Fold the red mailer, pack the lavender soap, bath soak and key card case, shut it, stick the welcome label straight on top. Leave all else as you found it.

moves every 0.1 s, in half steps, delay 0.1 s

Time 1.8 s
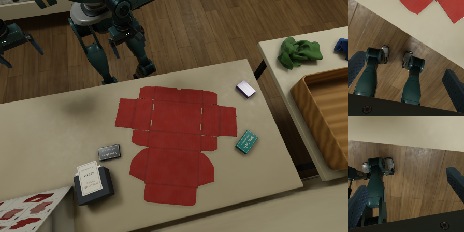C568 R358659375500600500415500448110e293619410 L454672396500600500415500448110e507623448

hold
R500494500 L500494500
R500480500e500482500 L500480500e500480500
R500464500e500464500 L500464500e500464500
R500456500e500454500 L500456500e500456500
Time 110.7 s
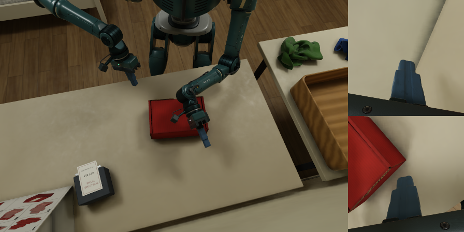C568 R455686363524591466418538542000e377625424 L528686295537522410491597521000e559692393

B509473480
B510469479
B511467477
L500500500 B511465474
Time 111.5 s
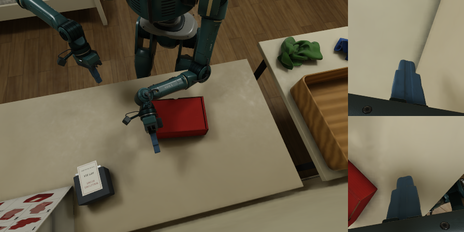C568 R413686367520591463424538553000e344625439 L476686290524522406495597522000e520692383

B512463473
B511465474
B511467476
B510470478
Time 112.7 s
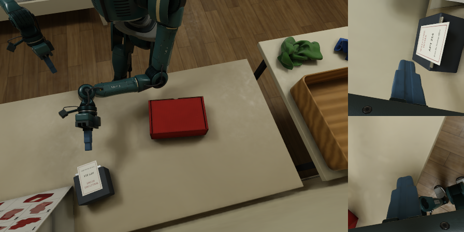C568 R369686379514591460433538564000e314625458 L419686292509522403498597522000e479692377

hold
L500500500
hold
hold
L498506500500500500532
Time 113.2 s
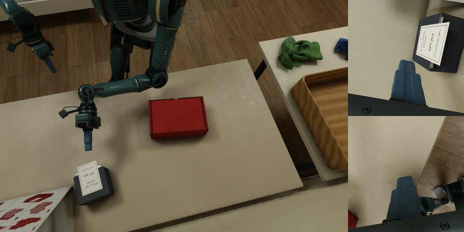C568 R369686379513591460433538564000e314625458 L419686292509522403498597522000e479692377

L485540495
L472576486
L471584470
L478568455
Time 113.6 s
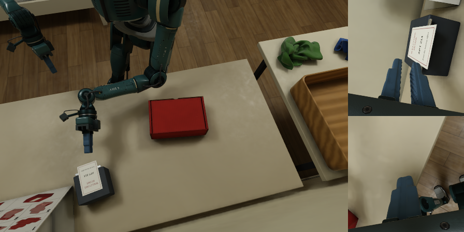C568 R369686379513591460433538564000e314625458 L416697290509522403498597522023e476692378

L489540451
L498516457500502500468
L501504476
L502500490
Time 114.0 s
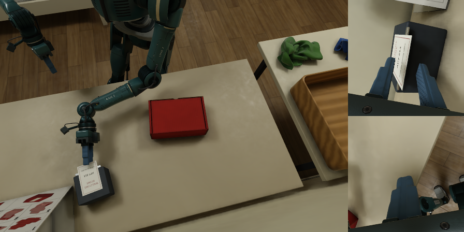C568 R369686379513591460433538564000e314625458 L414704280509522403498598522026e472688374

hold
hold
hold
L500512502504500499500
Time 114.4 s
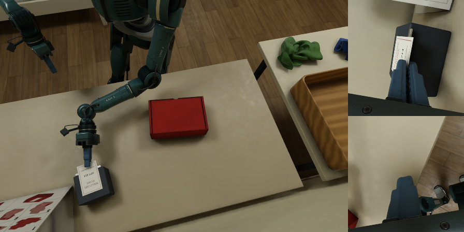C568 R369686379513591460433538564000e314625458 L414702280509521403497598520000e472688374

L500510502
L500502502
L500474502
L499442504502502498500
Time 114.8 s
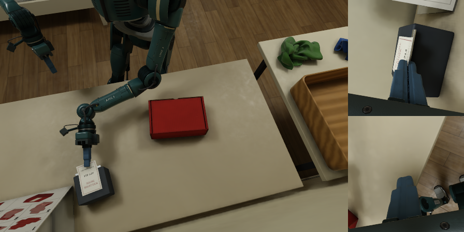C568 R369686379513591460433538564000e314625458 L414702280509521403498598521000e472688374

L502416523500510500500
L505416548500522500500
L508448581500540500500e592538520
L509480608500552500500e622540531
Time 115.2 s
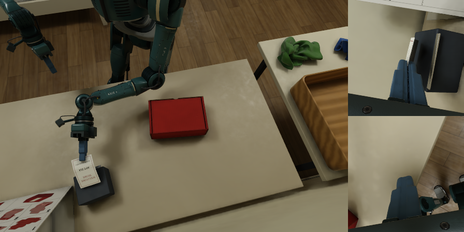C568 R369686379514591460433538564000e314625458 L414686287498522403500598522000e484692376

L510500622500558500500
L508502624500558502500
L507504616500556502500
L505504597500548500500
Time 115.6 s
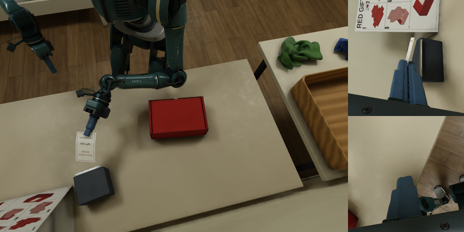C568 R369686379514591460433538564000e314625458 L416685313458523412509597521000e510696382

L503504558500528500500
hold
L499502504500502500500
L500502500
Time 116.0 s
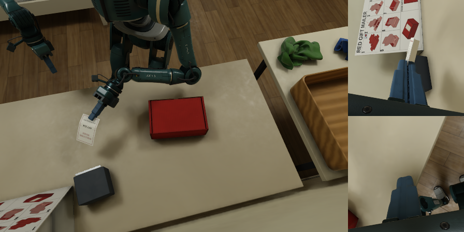C568 R369686379514591460433538564000e314625458 L417686323444523420513597519000e518695383

B499501501
B496503509
L500500500 B489507523
B481512539
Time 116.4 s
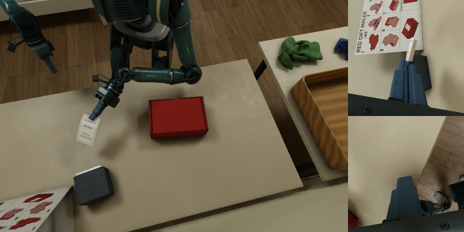C568 R370686378514591460433538563000e315625457 L418686323445523420513597519000e519694384

B473517552
B468520563
B465522569
B464522571
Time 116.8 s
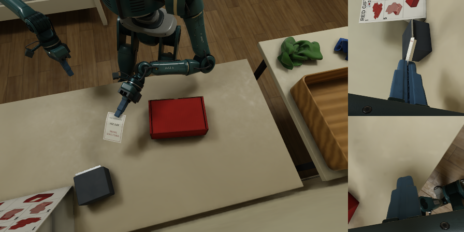C568 R396686375520591463423538551000e329625441 L452686328459523412510597521000e544694409

B465521568
B470518560
B475515550
B482511536
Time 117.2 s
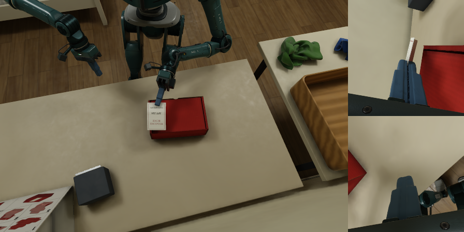C568 R424686376527591468415538535000e346625429 L489686342476522405505597522000e563694436

B490507520
hold
hold
hold
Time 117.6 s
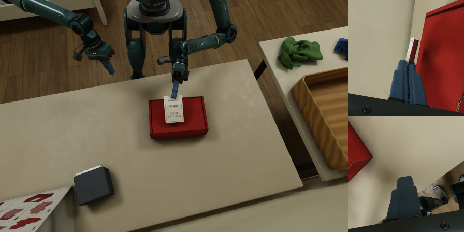C568 R432686377528591469413538531000e349625427 L498686346481522404504597522000e566694442

hold
hold
hold
hold
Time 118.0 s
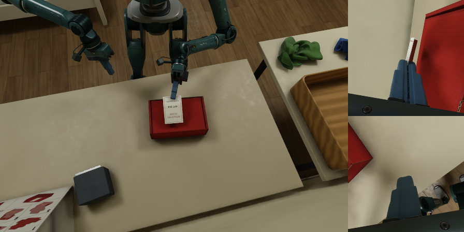C568 R432686377529591469413538531000e349625427 L498686346481523404504597522000e565694442

R532498472 L500538498500498500500
R564496444 L500572498
R587496424500498500500 L502576502
R592496418 L502550509
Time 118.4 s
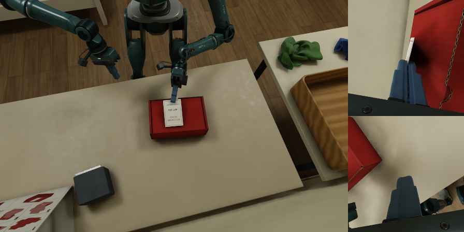C568 R441685369529591469413538531000e354624418 L498695346482523404504597522000e564696445

R594494417e593492411 L500526508
R594494417e597494422
R595492415498498500500e604496431
R595494415
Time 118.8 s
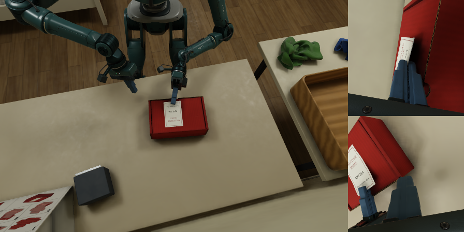C568 R464684350529591470412538530000e379623396 L498700347482522404504597522000e563698449

R595494415
R597494413
R597496415498498500500
R595504423
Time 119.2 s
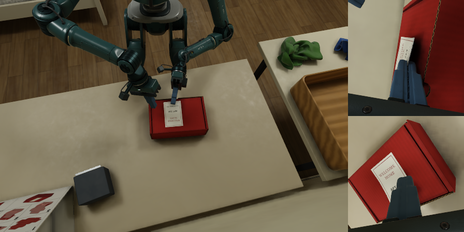C568 R485683332530591471412538529000e403625387 L498700347482523404504597522000e563698449

R588526448
R572544478
R540534494
R513514498
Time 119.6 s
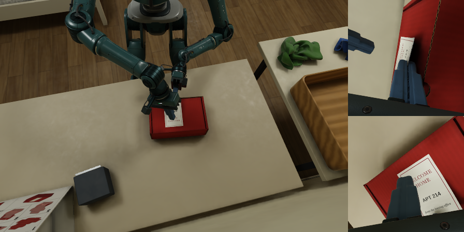C568 R500689326530591471412538529000e422631385 L498700347482523404504597522000e563698449

hold
hold
hold
hold
R500532498 L502500500
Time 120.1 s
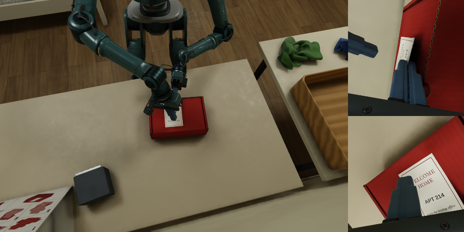C568 R500690326530591470412538529000e422631385 L498700347482523404504597522000e563698449

R503562496
R502566498
R500548500 L500500500500500500510
R500526500 L500496502
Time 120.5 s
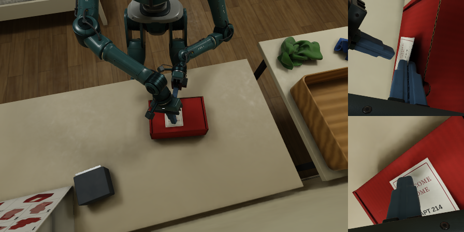C568 R500700326530591470412538529000e424637386 L498700347482523404504597522001e564698449

L501494504
R500510500500500502500 L504494519
L507496534
L511498557
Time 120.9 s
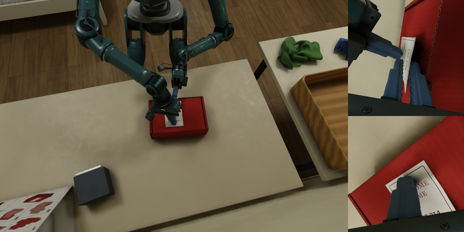C568 R500701326530590470412539528000e424637386 L499699350482523404504597522010e565697452

L511504569500498500490
L493522547
L475538513500500500500
R499510504 L476538485
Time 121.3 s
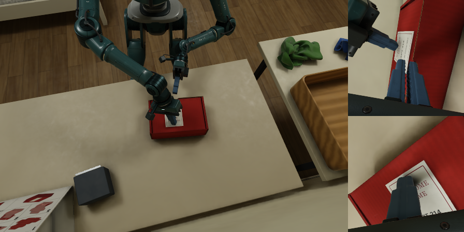C568 R500701326530590469412539528000e424637386 L499701361483522404504597522000e565699460

R500510510 L493526474
R498512522 L500512480
R497512534 L502504492
R497514546
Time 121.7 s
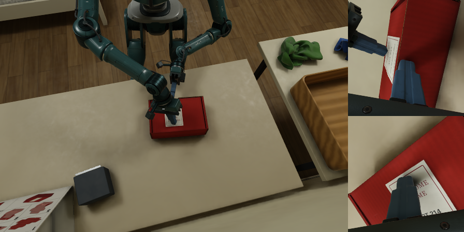C568 R500701327530590468412539528000e421636386 L497706357483522404504598522000e563700459

R498514551
R498514551 L501502496
R500514553
R498514551
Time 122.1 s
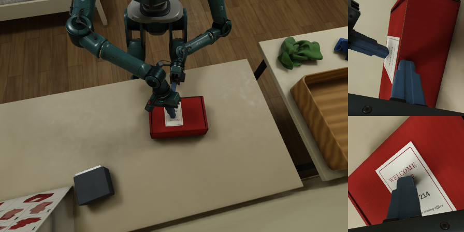C568 R499701335530590468412539528000e416635386 L497706357482522404504598522000e563700459

R498514549
R499514547
R498514542
R498514538506500501500
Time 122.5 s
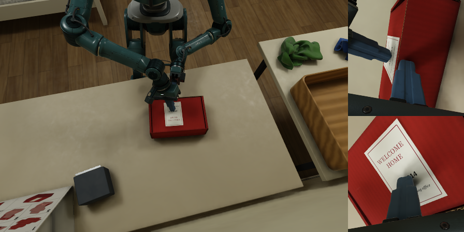C568 R499701342530590468412539528000e414634386 L497706357483522404504597522000e563700459

R498514530
R499514524
R498510518
R499494514
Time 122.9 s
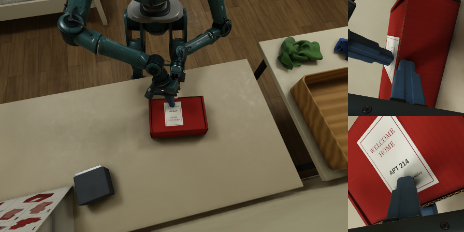C568 R498702347530590468413539529000e412633386 L497706357483522404504597522000e563700459

R498472512504498501540 L500498500500500500540
R489434504502500500540e482456500 L497484524500500500540
R473408501502500500540 L496468552500500500540e515490527
R443414501500500500540 L494460568500500500540
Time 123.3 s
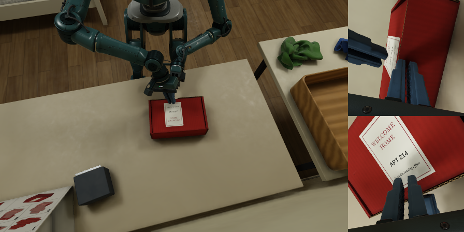C568 R497692348530591470412538529017e408626386 L496703361482522404504597522014e564698462

R412436501500500500540 L495462566500500500540
R406452500500500500540 L496474542500500500533
R421462498
R453478499
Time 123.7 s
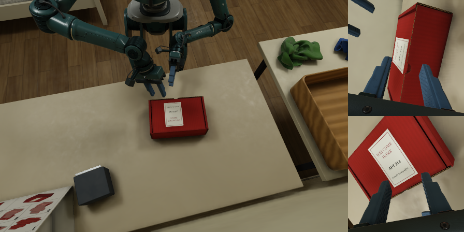C568 R480679349530590469412539528053e391620391 L495697372482522404504597522050e566698467

hold
hold
hold
L500500500
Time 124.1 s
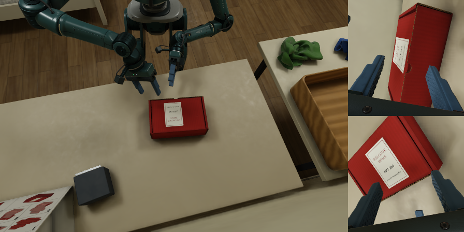C568 R476677348530590470412538528070e389620391 L496697372482522404504597522060e566698467

hold
hold
hold
hold
